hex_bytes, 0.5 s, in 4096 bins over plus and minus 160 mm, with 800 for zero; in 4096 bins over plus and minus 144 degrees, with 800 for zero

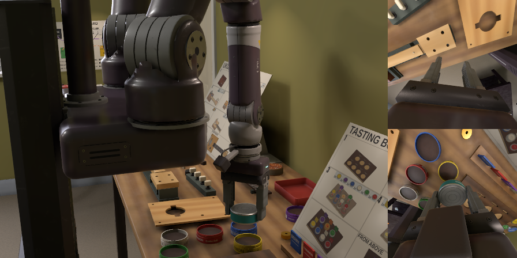R 101 442 1018, 0 100 -1, 88 0 -47, 65. L -142 411 1355, 0 100 0, -29 0 -96, 50. Base. Camera 549, -1 24 97, 100 3 0

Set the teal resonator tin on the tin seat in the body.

E1450F7FB7FF8006286AC800800800800800800769800800800
